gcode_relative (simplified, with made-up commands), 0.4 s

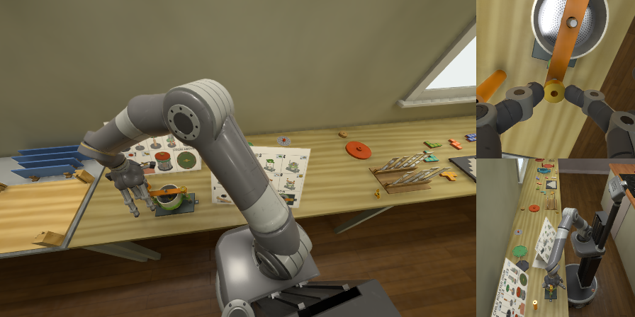R 440 440 196, 0 0 -100, -100 -5 0, 22, tips 0 -25 175, 30 94 177, 0 20 178, -30 101 174. Base. Head -16 52. Camera 13 136 825, 60 -17 -78, -28 -96 0

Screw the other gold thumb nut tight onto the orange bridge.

G91 G1 X-1.0 Y0.1 Z-16.0 A0.0 B0.0 C0.0 S7.2
